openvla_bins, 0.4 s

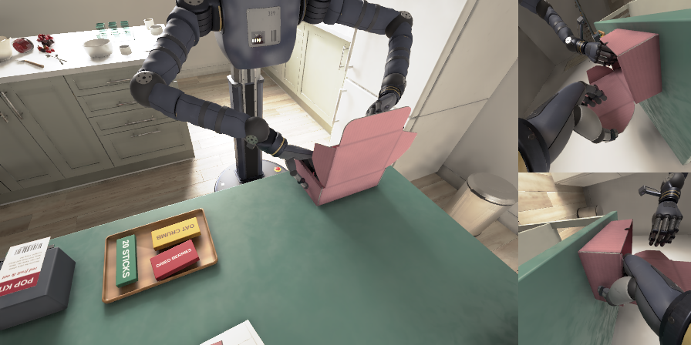R 143 33 718, 35 93 11, 85 -37 38, 4, tips 15 40 123, 21 60 124, 4 58 125, -12 57 122, -27 57 109. L 372 -110 704, 16 82 -54, 99 -11 12, 64, tips 15 -8 124, 21 -86 125, 4 -87 125, -13 -87 121, -28 -90 109. Base. Camera 1419, 0 -72 -70

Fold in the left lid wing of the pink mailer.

128 128 128 128 128 128 1 128 128 128 128 129 129 128 128 128 128 128 128 128 128 128 128 128 127 124 131 128 171 128 128 128 128 128 128 128 128 128 128 128 128 128 128 128 128 128 128
